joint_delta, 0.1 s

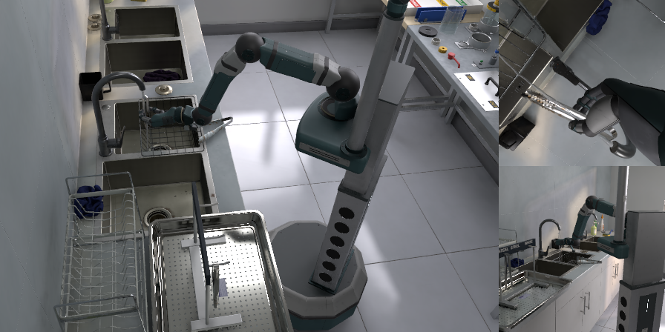R joints -19 67 92 -62 -88, 748 209 167, 94 -30 -12, 30 95 -4, 19, tips 16 27 125, 24 60 126, 7 62 126. Torso joints 772. Base. Camera -214 1374 1376, 28 -65 -71, -89 -45 7

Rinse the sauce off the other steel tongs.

R500500500500501485t500504499i499498499m500498499 B500500500
